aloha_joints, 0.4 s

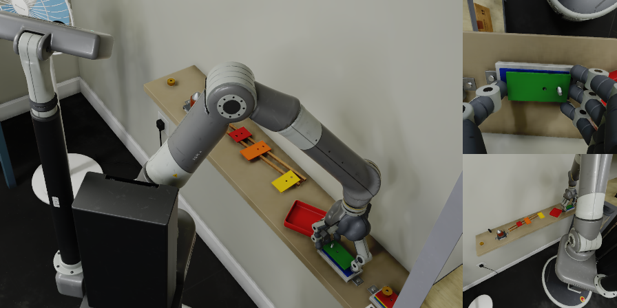R joints 65 21 -15 110 -10 56 -143, 154 -494 918, -2 -3 -100, 70 71 -4, 87, tips 0 -59 176, 30 50 178, 0 51 178, -30 44 178. Torso joints 690. Base. Camera -862 -267 2268, 69 6 -72, 17 -98 8
[1.142, 0.375, -0.266, 1.924, -0.167, 0.974, -2.500, 0.57, 0.000, -0.059, 0.176, 0.030, 0.050, 0.178, 0.000, 0.051, 0.178, -0.030, 0.044, 0.178, 0.690, 0.000, 0.000, 0.000]

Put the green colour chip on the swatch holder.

[1.142, 0.374, -0.264, 1.927, -0.168, 0.972, -2.506, 0.64, 0.000, -0.063, 0.176, 0.030, 0.058, 0.178, 0.000, 0.058, 0.178, -0.030, 0.058, 0.178, 0.690, 0.000, 0.000, 0.000]
